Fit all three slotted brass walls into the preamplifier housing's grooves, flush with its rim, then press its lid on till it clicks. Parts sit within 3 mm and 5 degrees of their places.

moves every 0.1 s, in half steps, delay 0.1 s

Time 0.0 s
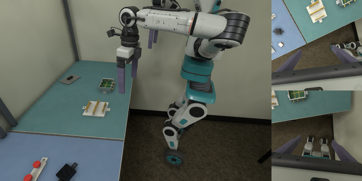C536 R529577491500600500533500594128e563522557 L494587376500600500533500594128e566521354

hold
B501500503
B504500509
B508500518
B513500528
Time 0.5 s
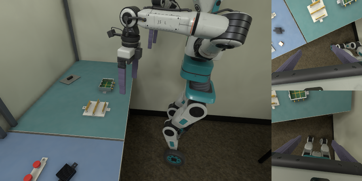C536 R528577489500600500531500595128e562522556 L495587375500600500531500595128e567521354

L500502498 B517501537
R498500498 B520501545
L500500498 B523501552
B526501559
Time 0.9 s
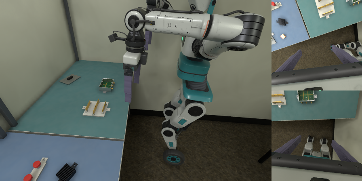C536 R519577480500600500519500598128e546522551 L500587362500600500519500598128e573521350

B529502565
L500502498 B531502570
B533502574
B534502577
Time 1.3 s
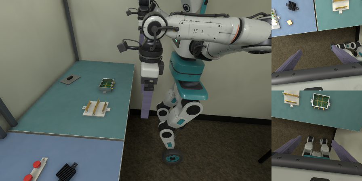C536 R507577462500600500499500600128e520522538 L513587342500600500499500600128e586521346

B535503579
B535503580
B535503579
B535502578
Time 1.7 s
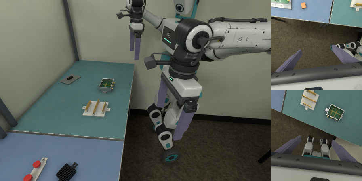C536 R498577438500600500475500597128e492522515 L532587323500600500475500597128e603521345

B534502575
B532502572
B529502567
B527502562
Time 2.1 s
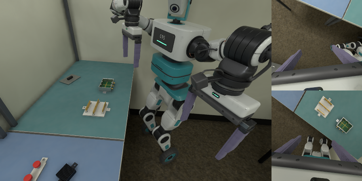C536 R494577414500600500453500588128e471522487 L554587310500600500453500588128e618521347

B524502555
B521501548
B518500540
L500498502 B515500532
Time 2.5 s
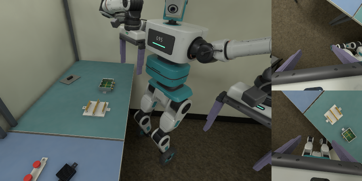C536 R495577397500600500440500580128e460522464 L572587304500600500439500580128e629521352

R500500502 L498498502 B510500523
L498500500 B506500514
R500500502 L498500500
hold
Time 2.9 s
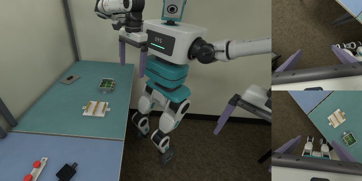C536 R497577390500600500435500576128e456522453 L578587303500600500435500576128e633521354

hold
hold
hold
R494508501500496500460
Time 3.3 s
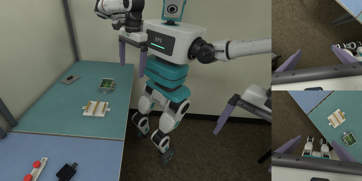C536 R496577391500600500435500576128e456522453 L577587303500600500435500576128e633521354

R485516503500492500460
R472528507500488500460
R459540511500482500500
R449552513500476500500
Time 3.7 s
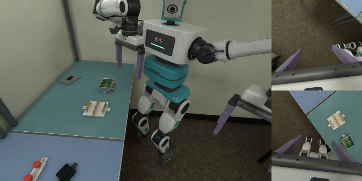C536 R492582392500600500429500571116e453524455 L577587303500600500435500576128e633521354

R442562514500474500460
R434572514500470500460
R430576517500466500460
R425582518500466500466
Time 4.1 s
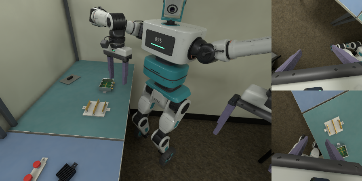C536 R478596395500600500416501554063e445534461 L577587303500600500435500576128e633521354

R424584516500466502500e470546539
R426584516500466502500e478540532
R430584517500466500500
R432582516500468500500
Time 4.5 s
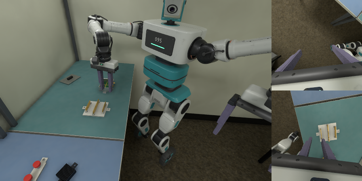C536 R462615399500600500405500530040e438544469 L577587303500600500435500576128e633521354

R436578514500470502500
R447572512500474502500
R458566508500480502500
R470556507500486502500
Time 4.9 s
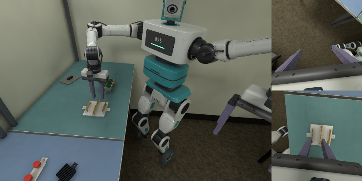C536 R449632402500600500400500509040e435554475 L577587303500600500435500576128e633521354

R481544505500490500500
R489530502
R496520499
hold
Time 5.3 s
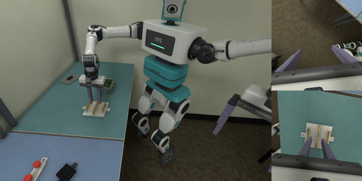C536 R445641403500600500400500503040e435559476 L577587303500600500435500576128e633521354

hold
hold
hold
R498504502
R496510501
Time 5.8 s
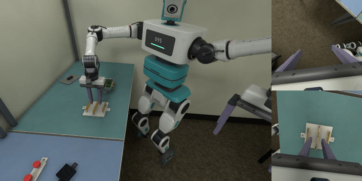C536 R445641402500600500400500503040e435560475 L577587303500600500435500576128e633521354

R496516501
R496520501500502500500
R498522500
R500522500
